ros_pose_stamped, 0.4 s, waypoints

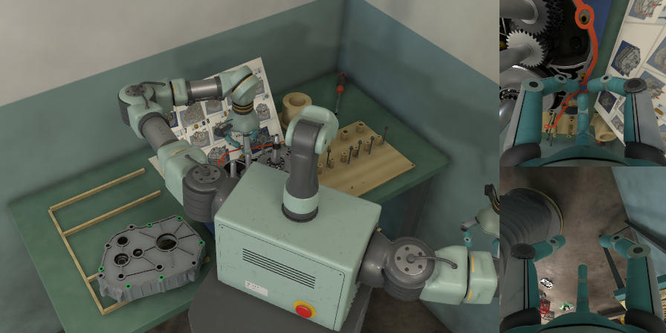R 360 -367 188, 0 0 -100, -7 -100 0, 60, tips 0 -38 147, 32 19 147, -33 19 146. L 444 334 159, 1 0 -100, -16 99 0, 14, tips 0 16 132, 12 -7 132, -13 -7 132. Base. Camera -647 -227 1295, 64 31 -70, 45 -89 0
right_pose: {position: {x: 0.3602, y: -0.3674, z: 0.1880}, orientation: {x: 0.999, y: -0.034, z: 0.000, w: 0.000}}
right_gripper: {position: 0.0599}
right_thumb: {thumb_x: 0.0000, thumb_y: -0.0381, thumb_z: 0.1467}
right_index: {index_x: 0.0325, index_y: 0.0189, index_z: 0.1469}
right_middle: {middle_x: -0.0330, middle_y: 0.0190, middle_z: 0.1463}
left_pose: {position: {x: 0.4441, y: 0.3342, z: 0.1588}, orientation: {x: -0.082, y: 0.997, z: 0.000, w: 0.003}}
left_gripper: {position: 0.0143}
left_thumb: {thumb_x: 0.0000, thumb_y: 0.0164, thumb_z: 0.1323}
left_index: {index_x: 0.0125, index_y: -0.0072, index_z: 0.1322}
left_middle: {middle_x: -0.0129, middle_y: -0.0070, middle_z: 0.1321}
base: {forward: 0.0000, left: 0.0000, turn_left: 0.000}

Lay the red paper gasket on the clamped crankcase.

right_pose: {position: {x: 0.3601, y: -0.3666, z: 0.1884}, orientation: {x: 0.999, y: -0.034, z: -0.001, w: 0.000}}
right_gripper: {position: 0.0588}
right_thumb: {thumb_x: 0.0000, thumb_y: -0.0375, thumb_z: 0.1466}
right_index: {index_x: 0.0326, index_y: 0.0190, index_z: 0.1468}
right_middle: {middle_x: -0.0325, middle_y: 0.0182, middle_z: 0.1463}
left_pose: {position: {x: 0.4436, y: 0.3343, z: 0.1461}, orientation: {x: -0.082, y: 0.997, z: 0.000, w: 0.003}}
left_gripper: {position: 0.0000}
left_thumb: {thumb_x: 0.0000, thumb_y: 0.0142, thumb_z: 0.1312}
left_index: {index_x: 0.0105, index_y: -0.0044, index_z: 0.1303}
left_middle: {middle_x: -0.0096, middle_y: -0.0058, middle_z: 0.1297}
base: {forward: -0.0001, left: 0.0002, turn_left: -0.001}
